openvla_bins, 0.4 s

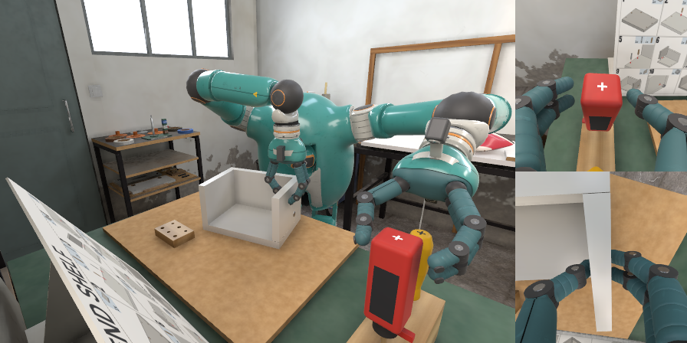R 71 59 664, 4 95 32, 90 11 -43, 12, tips 0 -14 145, 12 14 146, -12 14 146. L 154 83 298, -60 69 -40, -69 -20 69, 60, tips 0 38 145, 12 -39 146, -12 -39 146. Base. Camera 391, -3 -95 -32

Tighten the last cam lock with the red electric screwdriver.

128 128 128 128 128 128 0 128 128 128 128 128 128 128 128 128 128 144 133 128 128 128 99 128 126 128 128 130 128 128 130 128 128 128 128
